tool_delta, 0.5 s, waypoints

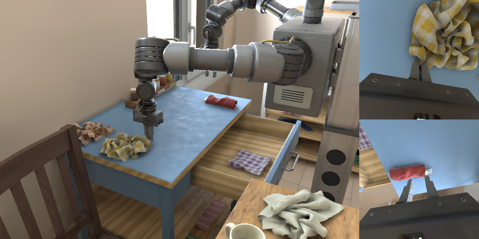R 152 463 1505, 0 100 0, -87 0 50, 30. L -124 596 1089, 1 100 0, -87 0 50, 3. Base. Camera 1385, 0 43 90, 100 1 0

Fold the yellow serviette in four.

R500499500500501500500 L450494480500500501503 B500500500
